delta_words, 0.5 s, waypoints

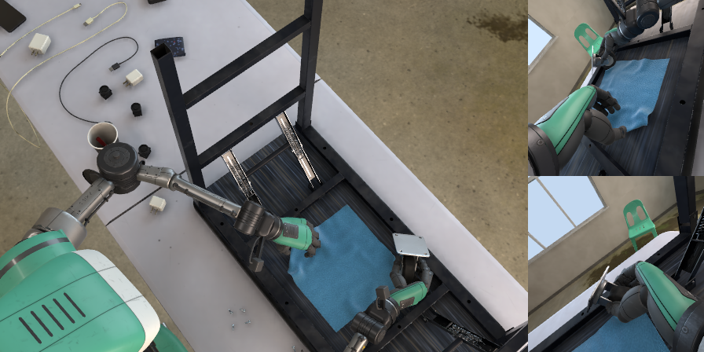R 335 1524 458, 9 39 92, 100 0 -9, 32, tips 14 22 124, 18 69 125, 4 69 125, -13 68 122, -28 64 109. L 59 1522 483, 5 100 0, -100 5 4, 34, tips 15 -23 124, 21 -72 126, 4 -73 126, -12 -73 121, -27 -75 109. Camera 2340, -1 91 41, 100 2 0

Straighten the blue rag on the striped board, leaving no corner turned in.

R right 0 tipaway 0 close 15t503547478i501472489m501485494r501492498l501500500 L left 10 down 37 away 3 cw 7 tipleft 2 open 1t500501500i500499500m500500500r500499500l500500500
